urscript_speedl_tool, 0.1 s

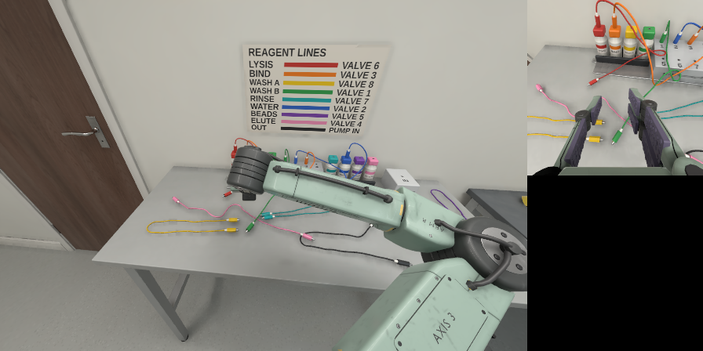R -46 369 460, -9 70 71, 100 6 7, 43. Base. Head 6 36. Camera 1364, 0 58 81, 100 0 0

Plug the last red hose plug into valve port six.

speedl(in_tool([0.067, -0.065, 0.103, -0.09, -0.67, 0.86]), a=5)
rq_move(156)
set_base([0.000, 0.000, 0.00])
set_head([0.00, 0.00])
